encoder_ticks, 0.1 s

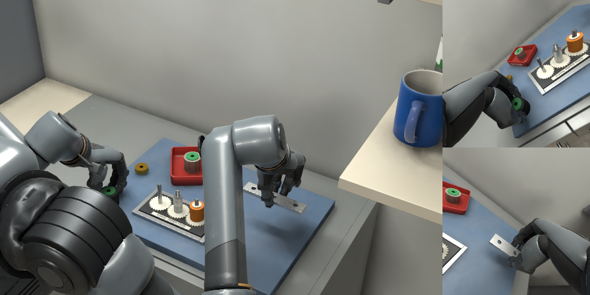R joints 9 31 -8 123 19 -90 29, 543 -278 119, 0 0 -100, 100 -8 0, 19, tips 17 27 123, 25 63 125, 6 63 125, -14 43 56. L joints 79 57 -107 132 25 -69 111, 464 49 53, -1 0 -100, -100 5 0, 30, tips 17 -22 123, 26 -69 125, 6 -68 124, -13 -40 64. Torso joints 634. Camera -315 -601 885, 72 37 -59, 46 -89 1
2150,2406,1954,3453,2267,1027,2377,19,17,27,123,25,63,125,6,63,125,-14,43,56,2945,2697,830,3552,2335,1260,3310,30,17,-22,123,26,-69,125,6,-68,124,-13,-40,64,634

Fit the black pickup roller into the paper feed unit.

2150,2406,1954,3454,2267,1026,2377,4,18,42,119,24,55,122,6,56,121,-13,43,56,2955,2708,840,3566,2352,1255,3302,15,18,-38,120,25,-59,123,6,-61,122,-13,-40,61,634
